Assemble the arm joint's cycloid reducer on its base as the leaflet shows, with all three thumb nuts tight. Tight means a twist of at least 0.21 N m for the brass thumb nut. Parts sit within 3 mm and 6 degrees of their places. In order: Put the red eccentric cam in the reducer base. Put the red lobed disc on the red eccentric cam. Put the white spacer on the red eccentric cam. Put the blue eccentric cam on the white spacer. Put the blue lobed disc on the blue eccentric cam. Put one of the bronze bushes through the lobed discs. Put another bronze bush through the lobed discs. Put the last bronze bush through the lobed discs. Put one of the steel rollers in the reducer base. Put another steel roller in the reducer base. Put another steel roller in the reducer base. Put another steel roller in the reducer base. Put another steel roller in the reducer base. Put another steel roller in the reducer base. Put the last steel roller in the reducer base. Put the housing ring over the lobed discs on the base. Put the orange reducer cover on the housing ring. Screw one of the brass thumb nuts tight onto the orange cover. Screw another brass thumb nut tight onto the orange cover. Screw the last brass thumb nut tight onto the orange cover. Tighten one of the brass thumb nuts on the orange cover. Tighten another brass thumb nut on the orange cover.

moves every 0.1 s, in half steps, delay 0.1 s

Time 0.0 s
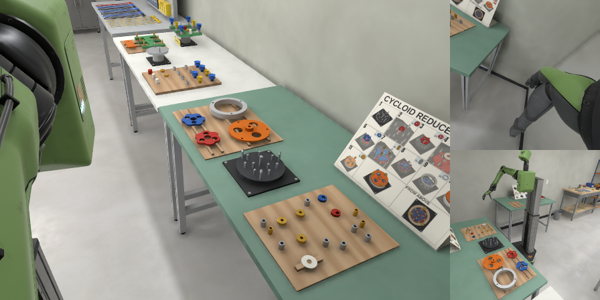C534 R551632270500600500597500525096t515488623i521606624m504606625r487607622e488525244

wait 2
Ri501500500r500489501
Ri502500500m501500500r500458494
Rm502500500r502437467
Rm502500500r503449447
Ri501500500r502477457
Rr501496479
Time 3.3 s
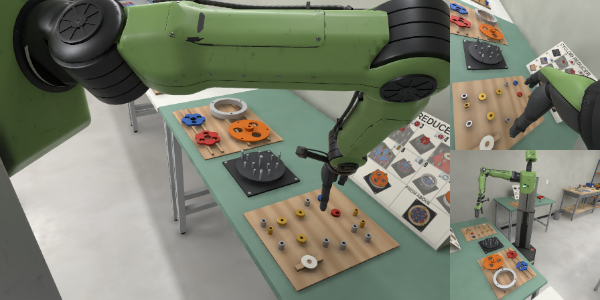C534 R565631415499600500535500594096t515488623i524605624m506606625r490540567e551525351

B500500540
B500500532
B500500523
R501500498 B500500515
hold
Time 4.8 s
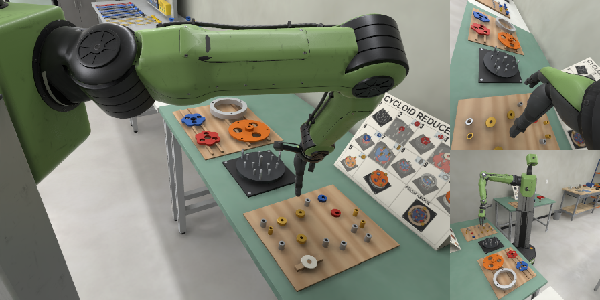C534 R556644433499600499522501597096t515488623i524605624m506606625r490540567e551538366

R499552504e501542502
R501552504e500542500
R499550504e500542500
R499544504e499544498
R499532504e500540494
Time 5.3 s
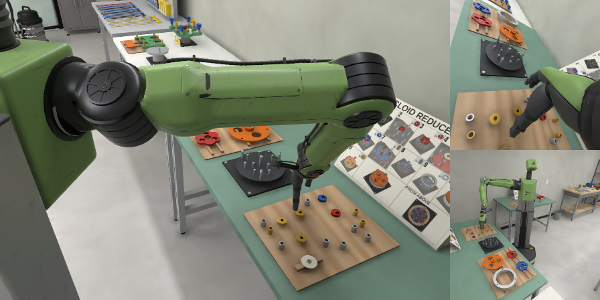C534 R556657433499600499522501597096t515488623i524605624m506606625r490540567e551551366

R501516502e501520496
hold
hold
R498498501
hold
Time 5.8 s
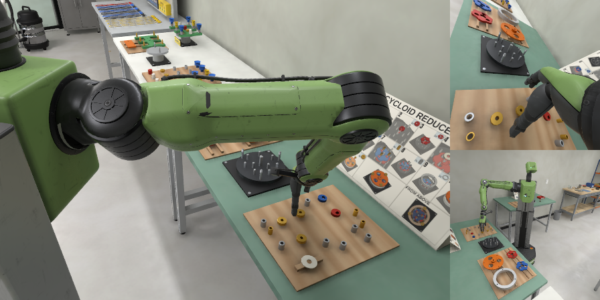C534 R556660433499600500522500598096t515488623i524605624m506606625r490540567e551553365

R500500500t500503501i500494501m500497500
R502498499503494503500t500511501i500485501m500488500
R506494500506490506500t500512501i500486501m500488500
R519492500509496501500t500512500i500489500m500488500
R527494500513504494500t500511500i500489500m500488500
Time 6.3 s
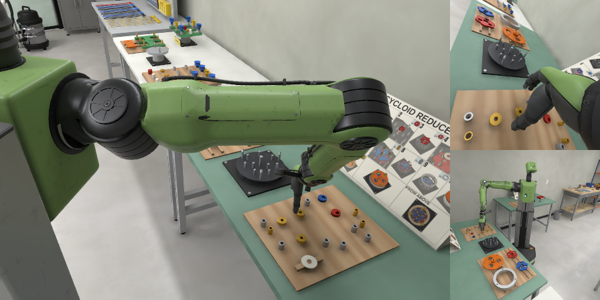C534 R558659434497600504518497598076t515500624i524590626m506594625r490540567e551556361

R523496499511512488500t500513500i500489500m500488500
R514498498509520487500t500514500i500489500m500488500
R516498497512528490500t500512500i500490500m500488500
R524498497517534493500t500509500i500495500m500495500
R532500494522544495500t500502500i500497500m500495500
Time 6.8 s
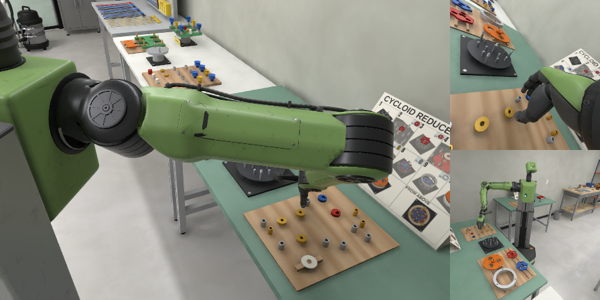C534 R565658434509598515538483591041t515518624i524574626m506576625r490540567e550565349

R536504495525556494500t500502500m500497500
R532506496521562494500i500497499r500500499
R527506500513564496500i500499500
R525506505508566500500t500501500
R525506507504566505500
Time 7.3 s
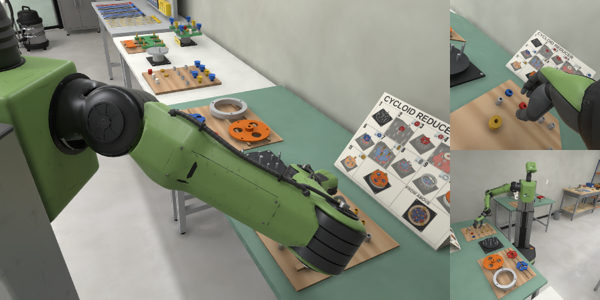C534 R574659433524595521580469551037t515520624i524572626m506573625r490540566e537598339

R528504508499566509500
R529502506494566514500
R530502503491564517500
R532504501490562522500
R534506500490558522500
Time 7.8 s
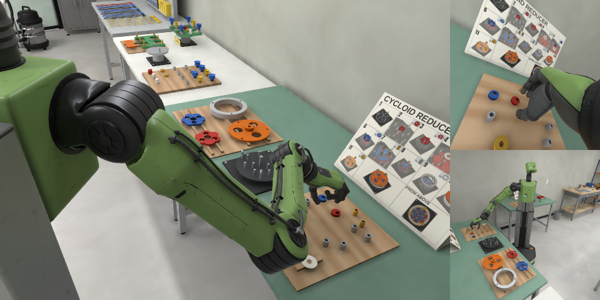C534 R581662434516599502599484496037t515520624i524573626m506573625r490540566e527619362

R535508498492552521500
R530512497496538516500
R522514495499524511500
R511508495499512504500
R503502497
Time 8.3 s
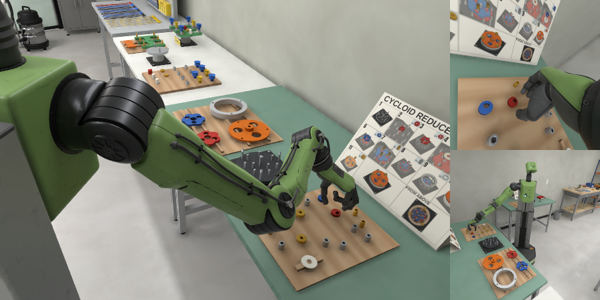C534 R587665434501600496594497466037t515520624i524573626m506573625r490540566e527617378

hold
R500500500500500500500
R500500500
hold
hold
R506508505502496499500
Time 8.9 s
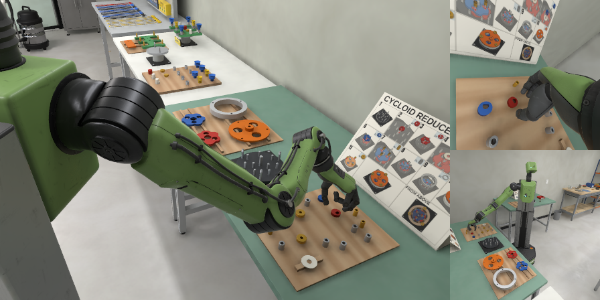C534 R587665434501600496594497466037t515520624i524573626m506573625r490540566e527617378

R511520509502492501500
R510528512502492501500
R507530510504494501500
R506530505504496501500
R502526499
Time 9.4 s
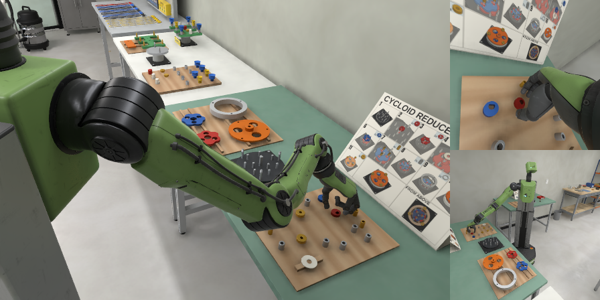C534 R589672436500600499596499471037t515520624i524573626m506573625r490540566e525618380

R500516500
Rt500504500i500495500m500496500
Rt500512500i500494500m500489500
Rt500511500i500494500
R499502498500500500500t500505500i500494500m500495500
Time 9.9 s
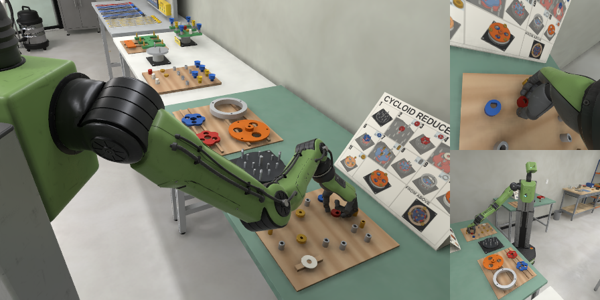C534 R589674436500600500596500471024t515527625i524567626m506565626r490540566e525618380

R499502498t500502499i500498499m500499499
Rt500506498i500497499m500497498r500500499
Rt501511497i499496499m500495498r500500497
Rt501512497i499496499m500494498
Rt501512497i499495499m500494498r500500497
Rm500493498r500500497
R500498500
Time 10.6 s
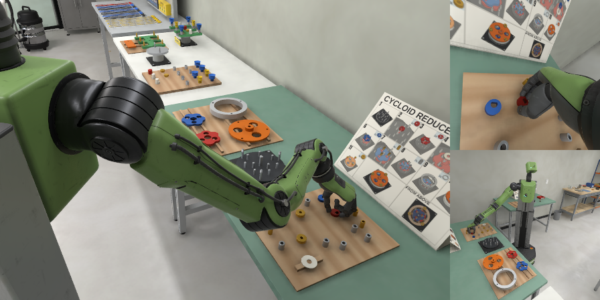C534 R589674436500600500596500471021t515528624i523565625m506565625r490540562e525619380

R500484500499500498500m500494498r500501497
R500468500497500497500
R499464498496492495500
R498466499497482490500r500501497
R496470495499464482500
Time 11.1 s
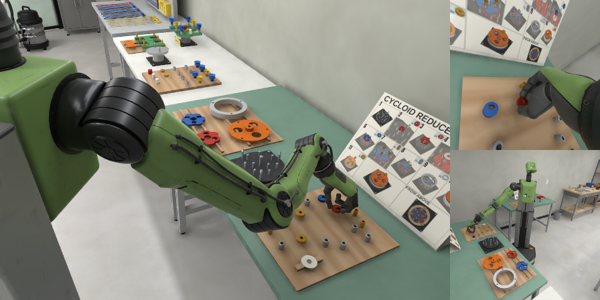C534 R589668436504600498597496476021t515528624i523564625m506565626r490541559e526618376

R496476493500448473500
R495480491503438470500
R493482492504436472500
R493486492503434476500
R496486493502432479500
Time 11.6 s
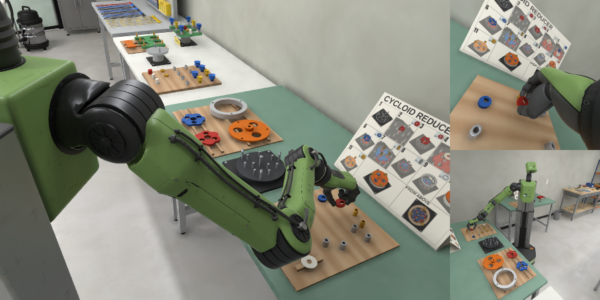C534 R589662434528596507592471527021t515528624i523564625m506565625r490542556e533611349

R498486492499432484500
R498488494497432490500
R499490496498434499500
R501492498497436505500
R503490495500440508500
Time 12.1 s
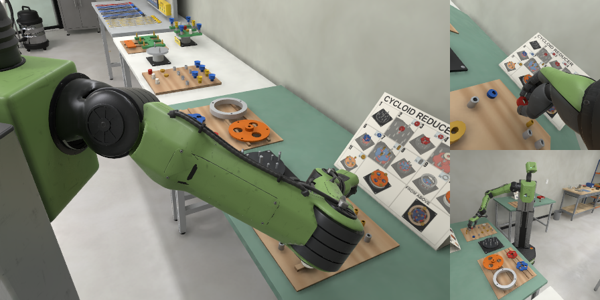C534 R588658433526593525554465576021t515528624i523564625m506565625r490542556e544585340

R501486491504446511500
R500476485506448513500
R496466480507448508500
R492454475498442501500
R490444474488436493500
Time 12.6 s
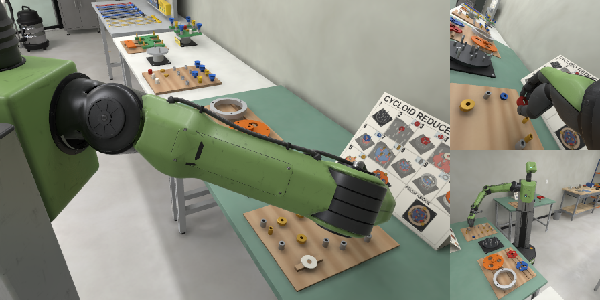C534 R587652429503593535511464593021t515528624i523564625m506565625r490542556e548574344

R489444476476436489500
R488454483468440485500
R488462487465444488500
R490470488466450492500
R493482490476468497500
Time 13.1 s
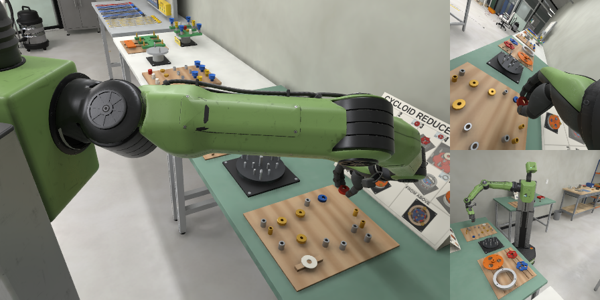C534 R584640422499599511455490589021t515528624i523564625m506565625r490542556e551553364

R495494491485484500500
hold
R499498498
R498498501498500501500
hold
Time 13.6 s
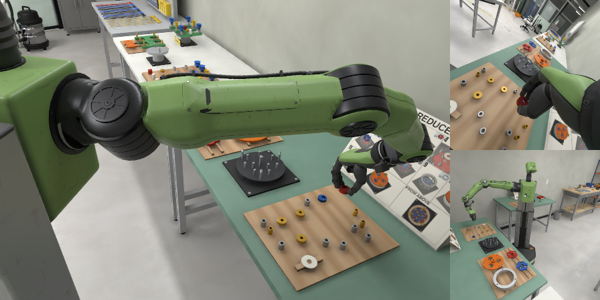C534 R584638420499600501445498584021t515528624i523564625m506565626r490542556e551552368

hold
Rt500511497m500493497r500501500
hold
hold
hold
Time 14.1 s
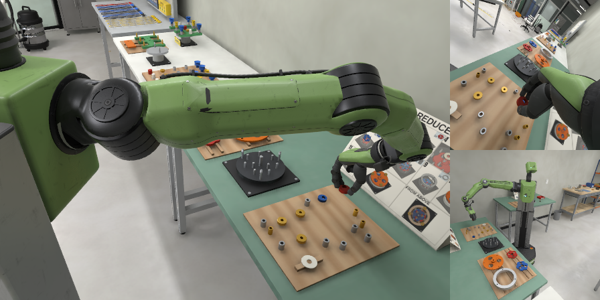C534 R584638421499600500445499584021t515528624i523564625m506564625r490543556e551551368

R498500501
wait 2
B500500501
B500500508
B500500522
B500500538
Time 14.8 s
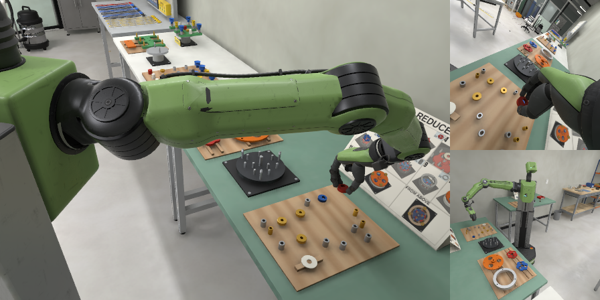C534 R582638425499600501443499582021t515528624i523564625m506564625r490543556e550552372

R497498505 B500500551
R495498506 B500500560
B500500567
B500500570
B500500569
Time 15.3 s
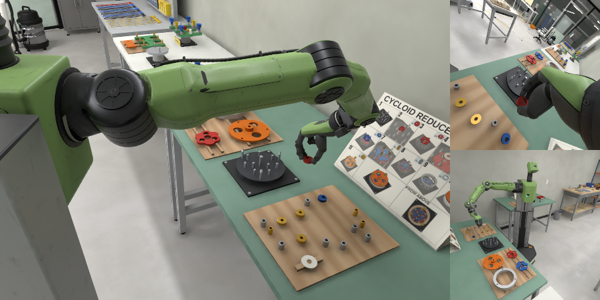C534 R561638461498600500425499567021t515528624i523564625m506564625r490543556e543551402

B500500564
B500500556
B500500545
B500500533
R501500498 B500500518
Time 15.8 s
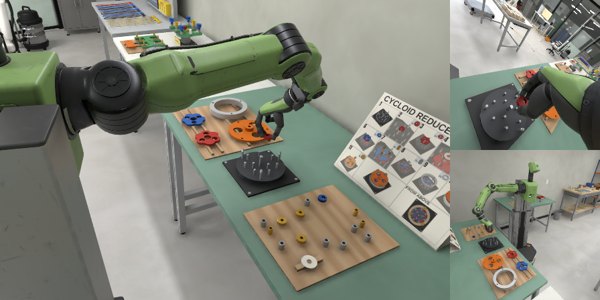C534 R537638486499600500414499551021t515528624i523564625m506564625r490543556e532551425

R503500497
hold
hold
hold
hold
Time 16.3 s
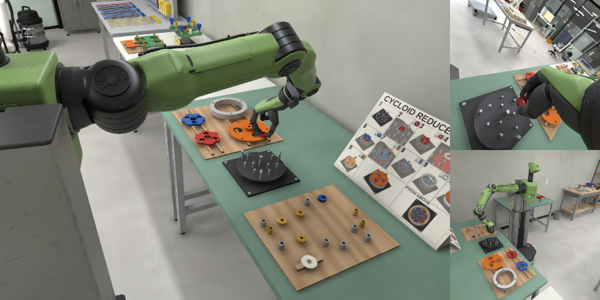C534 R537638487499600500413499550021t515528624i523564625m507564625r490543556e531551426

hold
R500508500e500510500
R500526500e500526500
R500542500e500540500
R500550500e500544500
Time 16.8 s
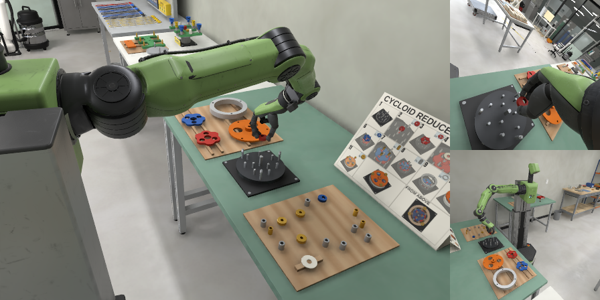C534 R537643487499600500413499550021t515528624i523564625m507564625r490543556e531557426

R501552502e500546500
R501550502e500544500
R501542502e500542500
R501528502e498536501
hold
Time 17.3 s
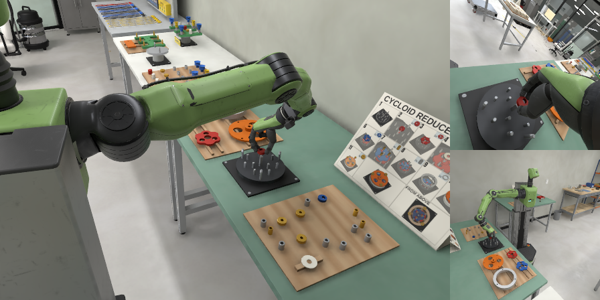C534 R537656487499600500413499550021t515528624i523564625m507564625r490543556e531569426

hold
hold
hold
hold
R501506491498498501500
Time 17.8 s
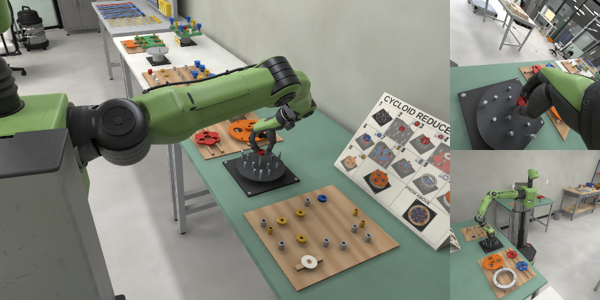C534 R537656487499600500413499550021t515528624i523564625m507564625r490543556e531569426

R504508484496498501500
R503506489
hold
hold
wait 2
Rt499511497i500496499m499494498
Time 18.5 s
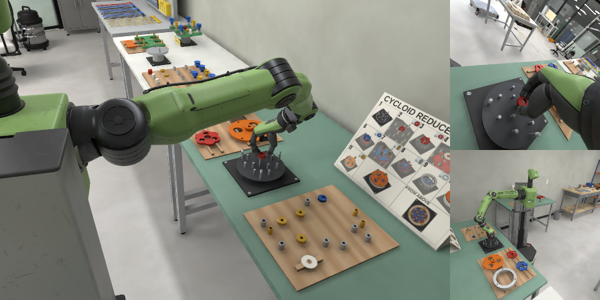C534 R537657485498600498413499549021t515528624i523564625m507564625r490543556e531570425

hold
R501500502500502500500
R501502502502504499500
R501506502502504499500
R498510501501504498500
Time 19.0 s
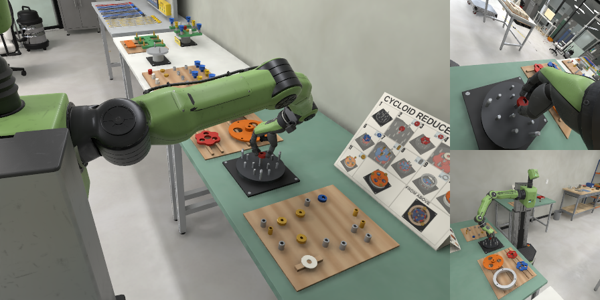C534 R537658485499600499414499551021t514529624i524564625m506565625r490543556e532570425

R498512501501504498500
R500510500501504498500
R500506500
hold
hold
